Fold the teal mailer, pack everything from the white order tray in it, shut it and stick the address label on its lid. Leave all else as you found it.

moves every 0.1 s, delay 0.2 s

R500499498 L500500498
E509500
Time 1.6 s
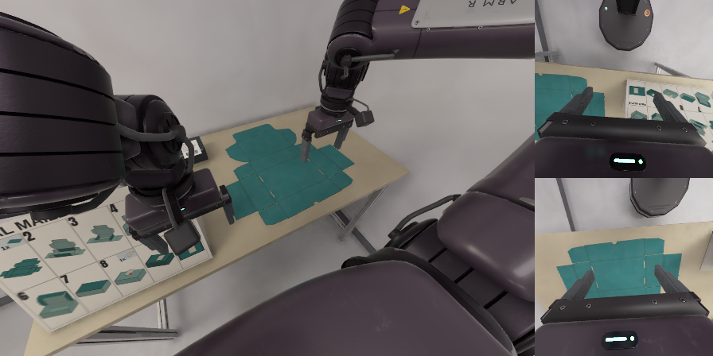C549 R538585345500600500411500454110e592505293 L468580283500600500411500453110e420485223 E472548

E532500
L499499499 E565500
E597501
R499499499 E621501
E632501
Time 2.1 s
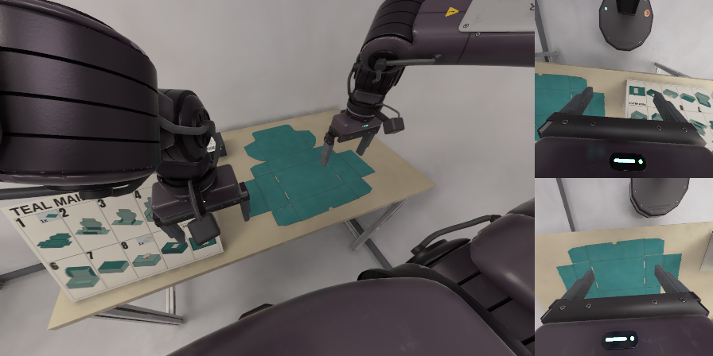C549 R557585336500600500405500469110e602505277 L477580287500600500405500469110e420485236 E482548

E629501
E610500
E579500
hold
hold
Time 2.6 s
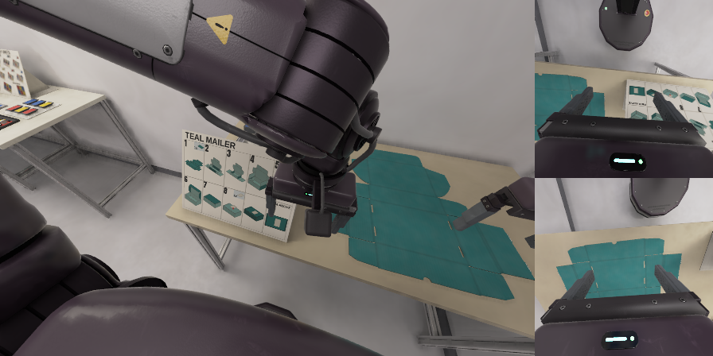C549 R612585278500600500406500534110e610505203 L519580288500600500406500534110e442485283 E520549

hold
hold
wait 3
R498498499 L498499499
R498494499e500495502 L498495499e501495500
R498488499e500488502 L498488499e501488501
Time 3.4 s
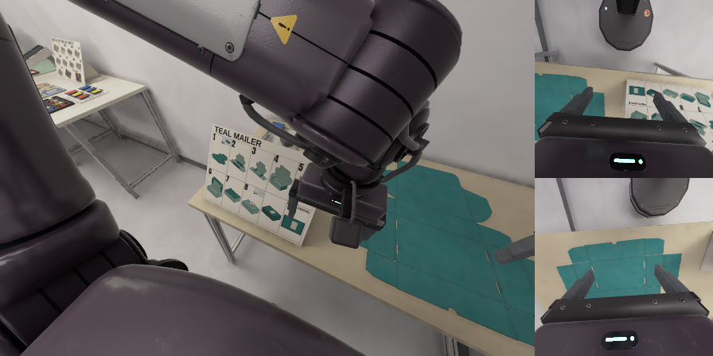C549 R616585266500600500410500544110e607505192 L525580286500600500410500544110e449485289 E526549

R499481500e500481502 L498481499e502482501
R499476499e500478502 L498477499e501479500
R498472499e498476502 L499472500e500478498
R498475500e499478502 L499475500e500479499
R498479500e500479503 L498479499e501480500
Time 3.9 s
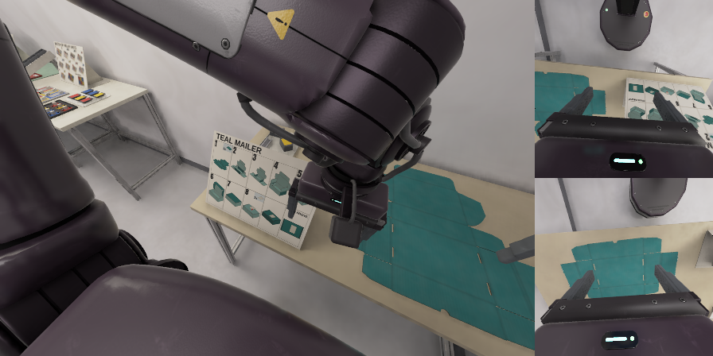C549 R616584265500600500410500544110e607506192 L525579286500600500410500544110e448486288 E526549

R499480499e500480502 L499480499e502480501
R499479499e500480502 L499480499e502480500
R498481499e501480502 L498481499e502480501
R498480499e501479502 L498480500e502480501
R498478499e500479502 L498479500e502479500
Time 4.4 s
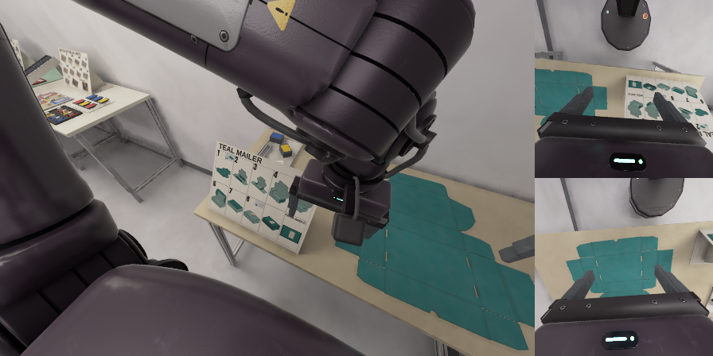C549 R616583266500600500410500544110e606505191 L525578285500600500410500544110e448486288 E526549

R498479500e500479502 L498480499e502480500
R498480500e500480502 L498480499e502480501
R499480499e501480502 L499480499e502480501
R499483499e502481502 L499483499e503481502
R498489499e502485502 L498489499e504485503
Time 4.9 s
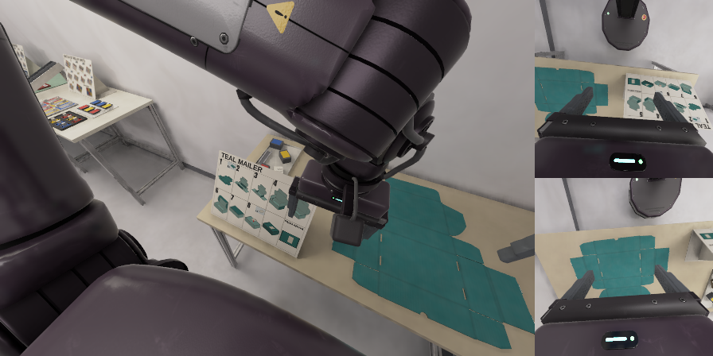C549 R616583266500600500410500544110e606505192 L525578286500600500410500544110e448486288 E526549

R498495499
hold
hold
hold
hold
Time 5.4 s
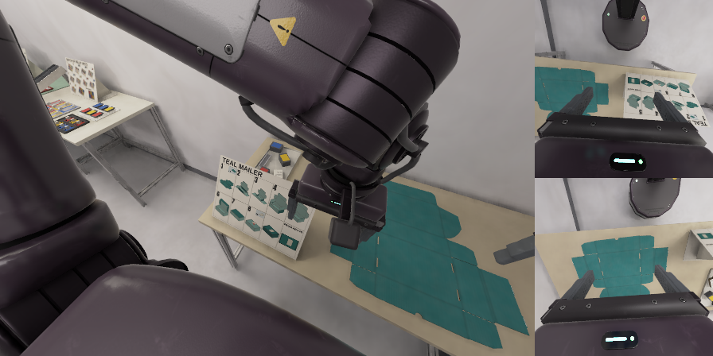C549 R616585266500600500410500544110e607505192 L525580285500600500410500544110e448485289 E526549

hold
R499499499
R502500497500498500500
R505502494501496499500
R507504491501495499500
R509506489501494499500
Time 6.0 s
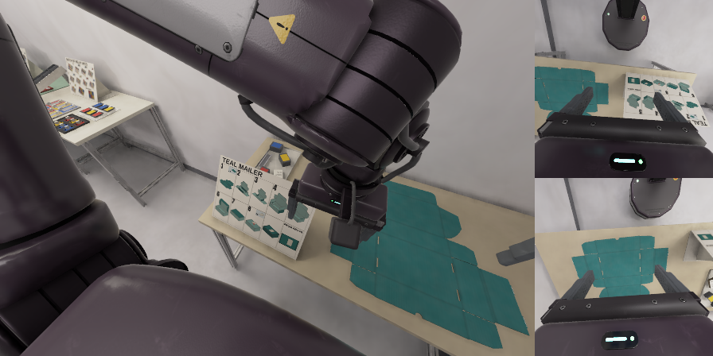C549 R617585265500600500409500542110e607505191 L525580285500600500410500544110e448485289 E526549

R511508487502491499500e501505489
R511511485502489499500
R511513483501488499500
R511516482501486500500
R510520481502483500500
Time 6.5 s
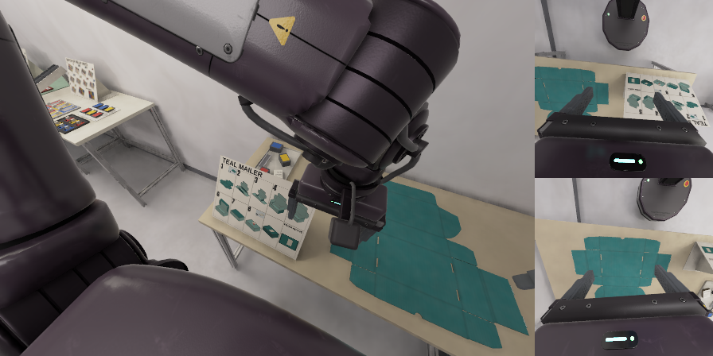C549 R624591258501600503404500527110e608509184 L525580285500600500410500544110e448485289 E526549

R507524481502481500500
R504526482502479500500e504519486
R500529484501477500500e505521486
R496532487502475500500e506525488
R491534489502473500500e507528490
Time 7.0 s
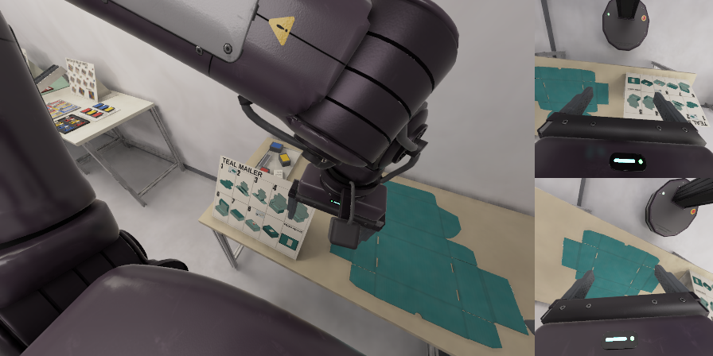C549 R628604249498600507400499491110e609519175 L525580286500600500410500544110e448485289 E526549

R487535492502470501500e508529492
R483535496503468501500e508529495
R479535499503467500500e508529498
R475534502504465500500e508530502
R471532505504463500500e509529505
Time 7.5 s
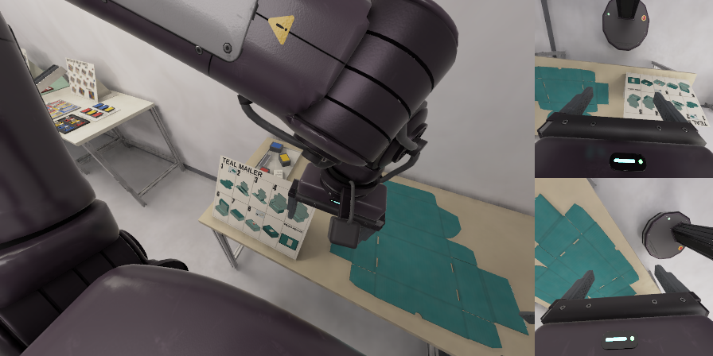C549 R623624245492599509421499439110e613533169 L525580286500600500410500544110e448485289 E526549

R470529507504463499500e509526508
R469527507504462498500e509524510
R470524507504462498500e509521512
R471521507504463498500e508518515
R471519506504463497500
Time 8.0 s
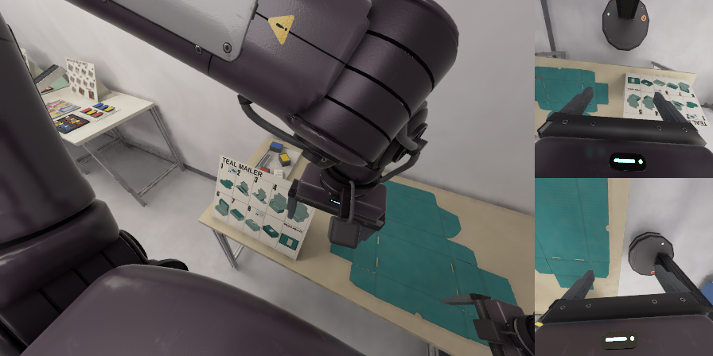C549 R607641248487599508480506402110e617548172 L525580286500600500410500544110e448485289 E526549

R473516505504464497500
R476514504503466497500e507513516
R479512502503468496500e506510516
R483509502503470496500e506506516
R485507501502473496500e506502517
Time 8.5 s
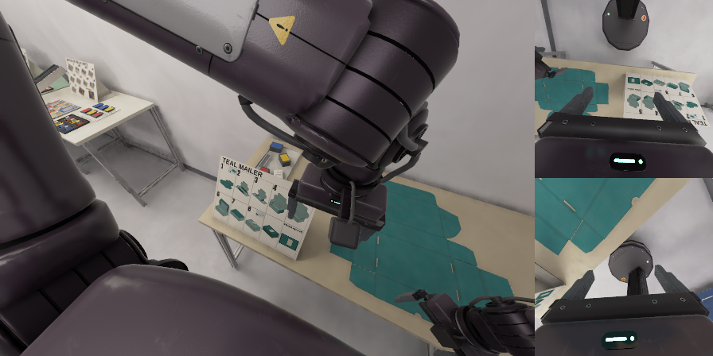C549 R593651251487599506547511412110e621557180 L525581286500600500410500544110e448486289 E526549

R488506500501476496500e505501515
R490505498501479497500e503501512
R492504498501483498500e502500509
R494503499501486498500e502500508
R495502498500490498500e502500508
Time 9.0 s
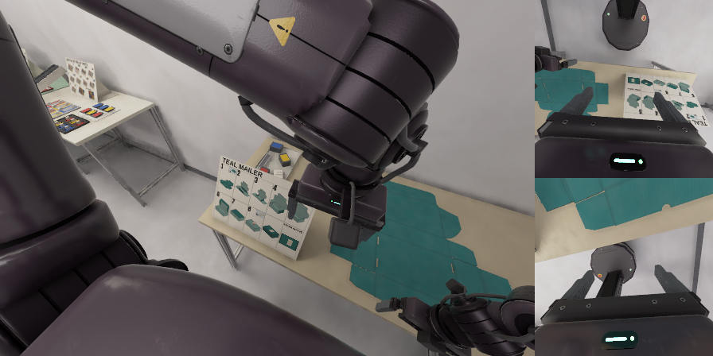C549 R587655252492600504582509444110e623558188 L525580285500600500410500544110e448485289 E526549

R496501499500494499500
R498500499500497499500
hold
hold
hold
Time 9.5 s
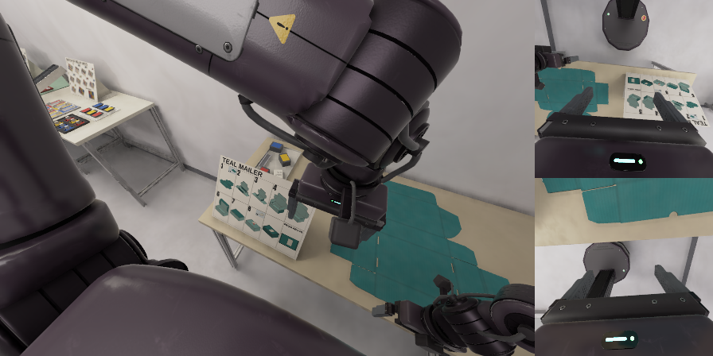C549 R586656251494600503590507456110e624558191 L525580285500600500410500544110e448485289 E526549

hold
R498498500
R497498499
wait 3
B501499500
B502494500
B505486500
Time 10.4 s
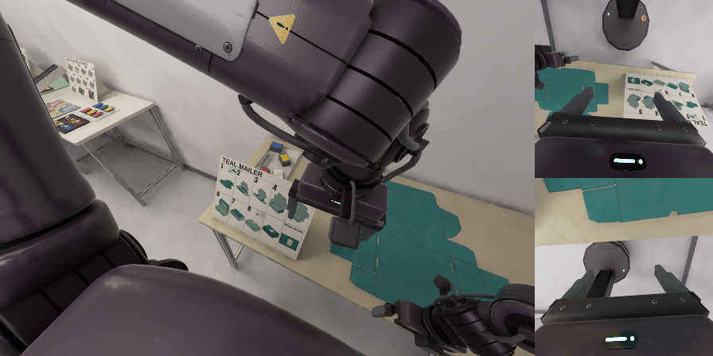C549 R586655251494600503590507456110e624558191 L525580286500600500410500544110e448485289 E526549

B508478501
B511471501
B513465501
B515459501
B517454502
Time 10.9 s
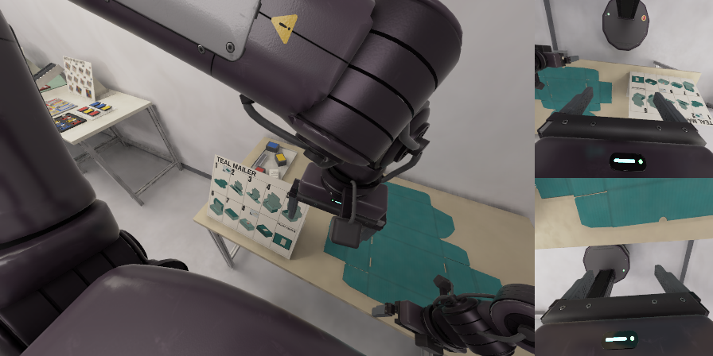C549 R586655251494600503590506456110e626558191 L526580286500600500410500544110e450485289 E526549

B519450502
B520448501
B521445501
B521444502
B521443502
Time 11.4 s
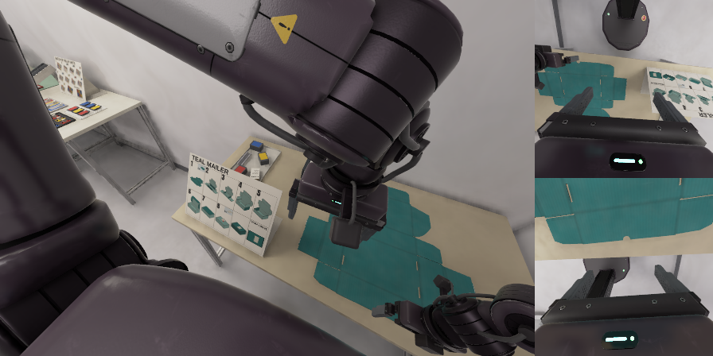C549 R586655251494600503590507456110e625558191 L525580286500600500410500544110e449485289 E526549

B520444502
B520446502
B519450501
B518454501
B516458501
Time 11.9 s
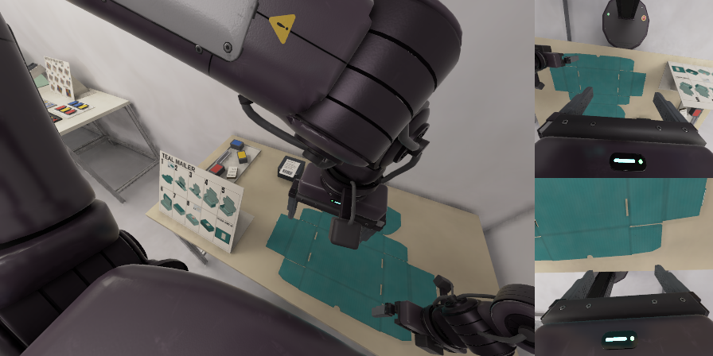C549 R585656251494600503590507456110e623558191 L525580285500600500410500544110e448485289 E526549

B513464501
R498499500 B511470501
B509477501
B506484501
B503492500
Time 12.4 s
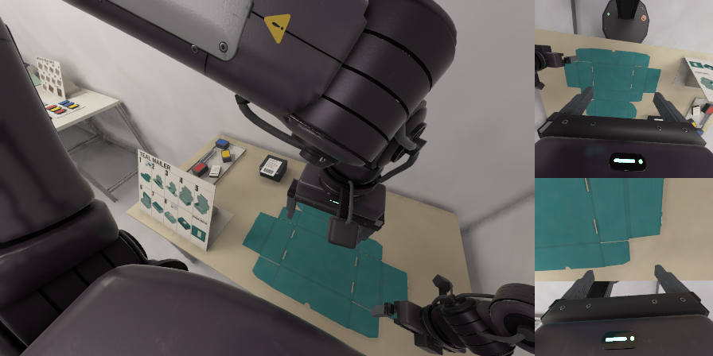C549 R585656251494600503590507456110e623558191 L524580286499600500410500544110e446485289 E526549

hold
hold
hold
hold
L502500499
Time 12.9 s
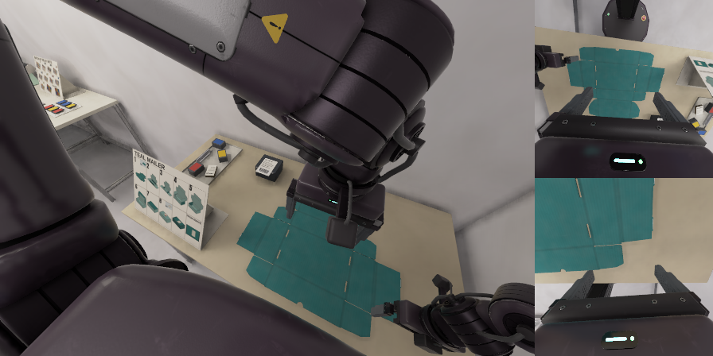C549 R585655251494600503590507456110e624558191 L524580286500600500410500544110e447485289 E526549

hold
hold
hold
hold
hold
